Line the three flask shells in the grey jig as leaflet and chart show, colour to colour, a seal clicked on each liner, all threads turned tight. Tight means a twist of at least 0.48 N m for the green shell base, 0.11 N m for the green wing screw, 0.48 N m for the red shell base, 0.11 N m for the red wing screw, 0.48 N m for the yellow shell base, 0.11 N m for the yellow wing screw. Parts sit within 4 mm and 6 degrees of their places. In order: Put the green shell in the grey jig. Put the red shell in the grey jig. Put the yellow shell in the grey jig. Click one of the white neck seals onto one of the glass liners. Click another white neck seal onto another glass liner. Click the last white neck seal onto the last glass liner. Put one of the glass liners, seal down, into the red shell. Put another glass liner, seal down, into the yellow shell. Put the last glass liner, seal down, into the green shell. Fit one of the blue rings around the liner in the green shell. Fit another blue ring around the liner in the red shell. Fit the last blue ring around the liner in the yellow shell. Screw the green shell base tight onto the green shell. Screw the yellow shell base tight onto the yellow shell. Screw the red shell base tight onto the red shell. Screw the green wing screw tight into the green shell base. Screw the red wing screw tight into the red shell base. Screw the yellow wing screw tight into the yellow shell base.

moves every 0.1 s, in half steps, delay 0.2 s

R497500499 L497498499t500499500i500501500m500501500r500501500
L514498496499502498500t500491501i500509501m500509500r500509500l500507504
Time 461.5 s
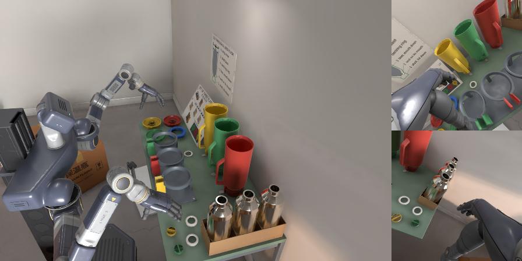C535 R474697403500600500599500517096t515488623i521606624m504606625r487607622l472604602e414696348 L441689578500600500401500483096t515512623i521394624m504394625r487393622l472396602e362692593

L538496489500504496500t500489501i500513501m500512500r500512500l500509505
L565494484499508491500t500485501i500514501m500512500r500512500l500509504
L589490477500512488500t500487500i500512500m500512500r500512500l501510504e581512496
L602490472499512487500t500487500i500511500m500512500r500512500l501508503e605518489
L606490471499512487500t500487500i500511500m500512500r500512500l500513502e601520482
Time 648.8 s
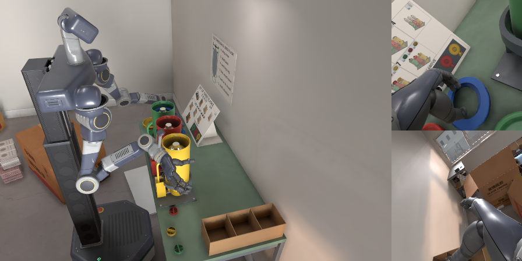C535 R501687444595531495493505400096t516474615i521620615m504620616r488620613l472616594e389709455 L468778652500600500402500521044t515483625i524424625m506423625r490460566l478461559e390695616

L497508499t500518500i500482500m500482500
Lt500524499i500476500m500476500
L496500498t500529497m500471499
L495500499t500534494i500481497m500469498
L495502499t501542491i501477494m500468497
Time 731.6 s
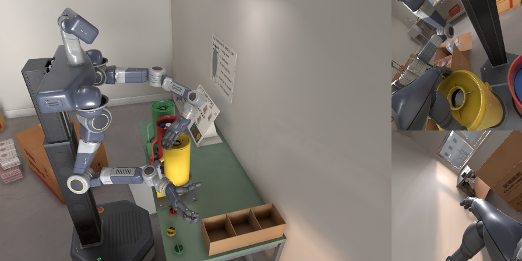C535 R508695419600501494494506400096t516474615i521620615m504620616r488621613l472616594e383708454 L479701515500600500582500557096t516529613i522378613m504377614r487381614l472385594e450645581

Lt496488506i499514506m500506502r501505502
hold
L497502499498502501500
Lt497486506i500515506m500507502r501506502
hold
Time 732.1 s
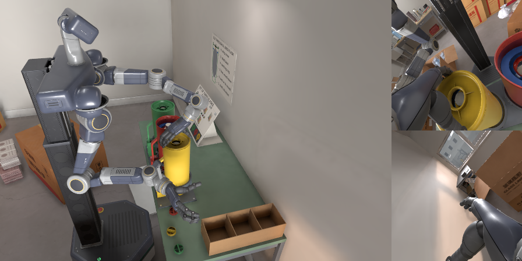C535 R508695419600501494494506400096t516474615i521620615m504620616r488621613l472616594e383708454 L479701516500600500593500536096t515529613i522378614m504377614r487381614l472385594e451645573

Lt498489506i500511505m500505502r501504502
Lt499496503i500503502m500501501r500501501
Lt500501499i500499499m500499499r500499499l500499499
Lt499503498i500498498m500498498r500498498l500498498
Lt499503497i499497498m500497497r500497497l500496497
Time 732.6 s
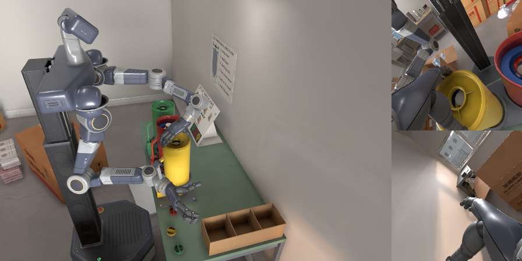C535 R507695419600501494494506400096t516474615i521620615m504620616r488621613l472616594e383708454 L479701515500600500593500536096t516529614i522377613m505376614r488381614l472385594e451645573

Lt499502498i499497498m500497497r500497497l499496496
Lt499501498
Lt499501498m499500500
L497498502500496500500t499503496i500497496m500497498r500495496l499497496
L497496502500478500500t500503497m500497498r500492494l498494493e498500524
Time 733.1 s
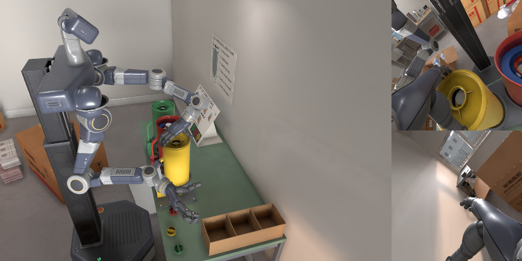C535 R508695419600501494494506400096t516474615i521620615m504620616r488621613l472616594e383708454 L479701515500600500593500536096t515534609i521374611m505373610r487377611l471381591e451645573

L497494502500454500500t500502498i500497497
L497490502500424500500l500498497e485504588
L497488502499402498500l500499499e475502610
L494490501499392498500e468498610
L493494500498392501500l500499500e464488596
